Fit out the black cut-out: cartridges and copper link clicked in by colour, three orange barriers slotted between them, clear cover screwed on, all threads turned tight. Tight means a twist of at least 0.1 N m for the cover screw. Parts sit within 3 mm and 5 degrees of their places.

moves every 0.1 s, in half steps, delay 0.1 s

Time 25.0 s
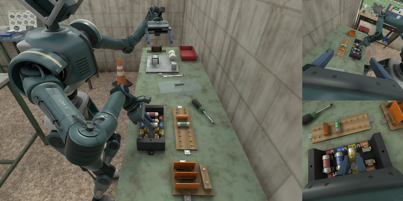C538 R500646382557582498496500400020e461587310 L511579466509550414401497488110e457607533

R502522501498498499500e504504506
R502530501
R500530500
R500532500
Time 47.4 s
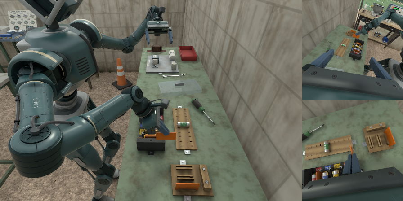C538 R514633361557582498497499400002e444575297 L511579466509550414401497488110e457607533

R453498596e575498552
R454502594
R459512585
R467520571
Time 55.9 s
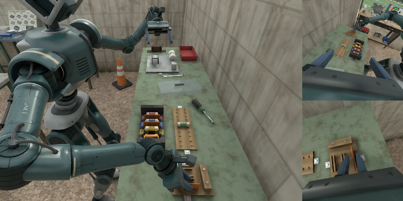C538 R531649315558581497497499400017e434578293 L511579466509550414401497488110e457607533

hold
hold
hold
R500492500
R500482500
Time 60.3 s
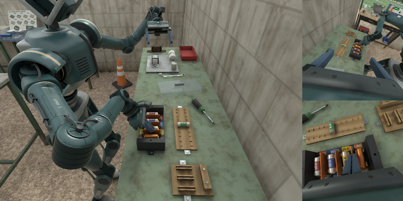C538 R501648376558581498497499400002e457583306 L511579466509550414401497488110e457607533

hold
R500502500500500500511 L504506500502494501460
R500498500 L510514502503488503460
R500476500 L518524504504478506460
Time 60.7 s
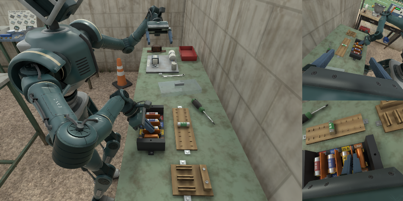C538 R501648376558581497497499400010e457583306 L511580466511551414401497485103e457607533

R503450497497496501509 L523532507506470507460
R516434485485478507500 L527538508508464507460
R533436470470456512500e480436484 L529540509508464507460e484502509
R549460456461436518500e480436486 L529538509508466507467e483508506
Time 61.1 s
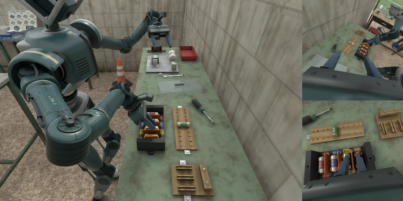C538 R503638374556583497507492401022e455578305 L516587467526555421407493464067e453608536

R556488446455424522500e482452487 L527536508507466509500
R558502443457418522500e492470499 L524534509505468508500
R558502443459414523500 L524536509506468507500
R558502443462412522500 L524534509506468507500
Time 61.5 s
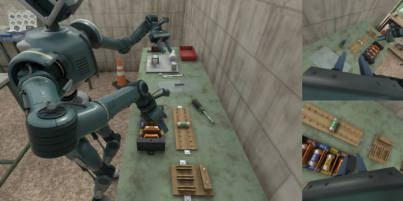C538 R515635363543590498558470424022e452568303 L522594469541561432419490443038e450609537

R557502445466412521500 L522534508508468507500
R556504446468412522500 L522534508508470507500
R556502446473410520500 L522534508508470507500
R555502446475410521500 L522534510506470507500
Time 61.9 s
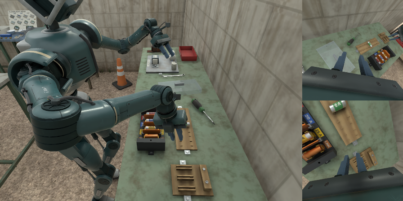C538 R526635352529596499594471481022e454565305 L527602471551566445434489425038e449610538

R555502446480410520500 L520532510506468507500
R556502448483410522500 L520532510506468507500
R556502446486410520500e546508543 L522534510506470507500
R555506446489410519500e549512551 L522534510506470507500
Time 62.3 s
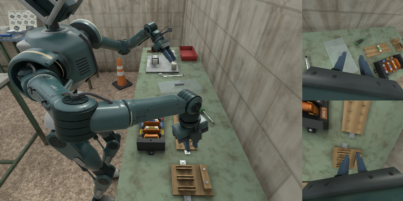C538 R538635341514599500589487544022e461566310 L531608473559571461454490412038e450611536

R553510445491408518500 L520534510507470509500
R541528458494414515500 L520536510507468509500
R530544473498426510500 L523536513507464509500
R514550486498452506500 L521540512508462507500
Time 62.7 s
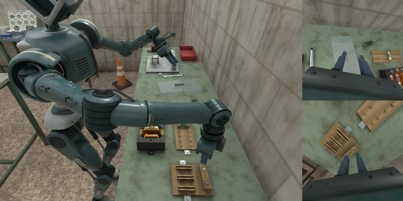C538 R547639332502600500548499588022e471571322 L536616475561576478475492403038e454612532

R505544493 L523540513508462507500
R501526496 L521544512508464507500
L519550511507464509500
L516560508505472508500
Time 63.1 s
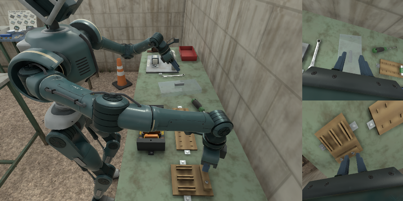C538 R548647330501600499535500594022e474577326 L540624478560580499502497400038e458615526

R500500500 L511566506504480506500
L505560504503490503500
L501544503502496501500
R500500500 L500524500
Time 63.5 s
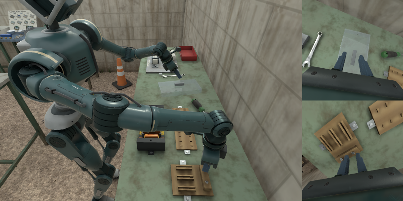C538 R548647330501600499535500594022e474577326 L542637479556582509515500401038e459618522

hold
hold
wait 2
L507508494
L511518489499500497500
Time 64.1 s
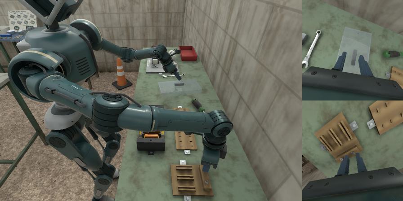C538 R548647330501600499535500594022e474577326 L542639479556582509515500401038e458619522

L511524487
L508526490
L504538495
L501548498
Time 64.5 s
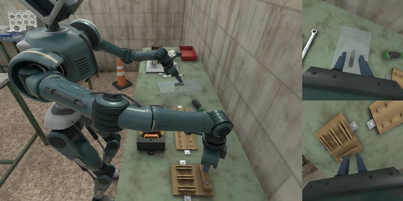C538 R548647330501600499535500594022e474577326 L545643477557582508515500401038e458621520

L498536499
L500514500501500498500
hold
L500500500500500500462
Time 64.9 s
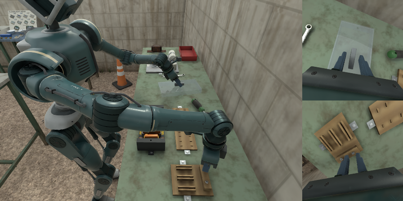C538 R548647330501600499535500594022e474577326 L545650476557581508515500401038e456623519

hold
hold
hold
hold
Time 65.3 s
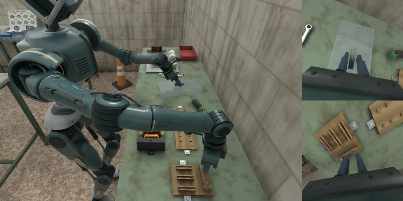C538 R548647330501600499535500594022e474577326 L545650476557581508515500401021e456623519

hold
hold
hold
L500482500
L500460500
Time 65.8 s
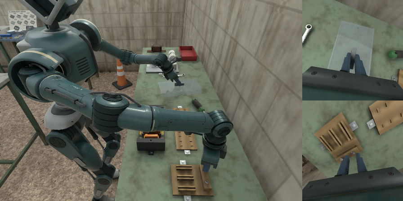C538 R548647330501600499535500594022e474577326 L545650476557581508515500401013e456623519

L500424500
L498402495500504500500e529462507
L490410470500516500500e528456511
L477436447500528500500e521468508
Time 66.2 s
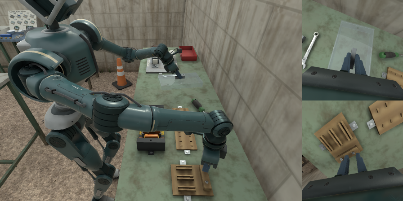C538 R548647330501600499535500594022e474577326 L544634476557582507513500401013e460618520

L470468431500536500500
L467490428500538500500
L468498426500540500500
L466500425498540499500
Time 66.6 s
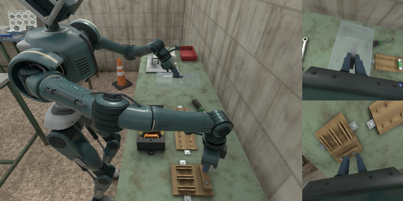C538 R548647330501600499535500594022e474577326 L538628462557582493487500401013e463614520

L466500425498540499500
L464500425500540500500
L465498427500540500500
L465498427500540500500
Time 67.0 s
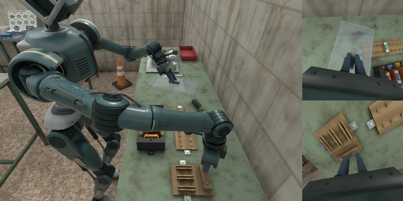C538 R548647330501600499535500594022e474577326 L531629446553582477459500409013e464616518

L465498429500540500500
L463498428500540500500
L463498428498538499500
L465498429500538500500
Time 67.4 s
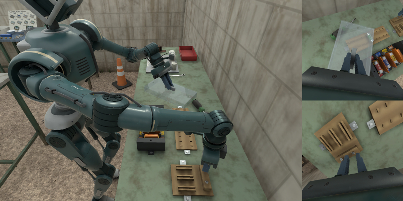C538 R548647330501600499535500594022e474577326 L524628431544582463435500424013e467616514

L463498428500540500500
L465498429500540500500
L462500430500540500500
L462498430500538500500
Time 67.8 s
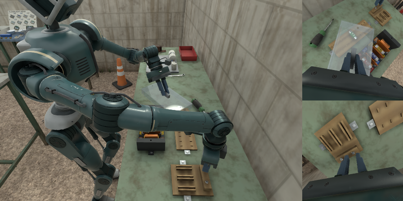C538 R548647330501600499535500594022e474577326 L516628417532582452416501446013e470616507

L462498430497538501500
L462498430497540501500
L461500432500540500500
L461498432500538500500
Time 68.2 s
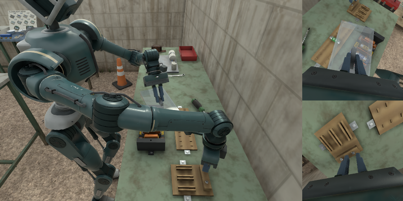C538 R548647330501600499535500594022e474577326 L508629402516582445404500472013e474615498

L461498432500538500500e510498444
L466502438500536500500
L476512457500526500500
L486522475498514499500
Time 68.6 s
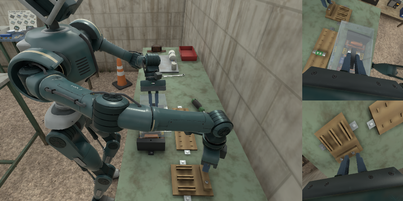C538 R548647330501600499535500594022e474577326 L501629389501582443400500498013e477614487

L495518492
hold
hold
hold
hold
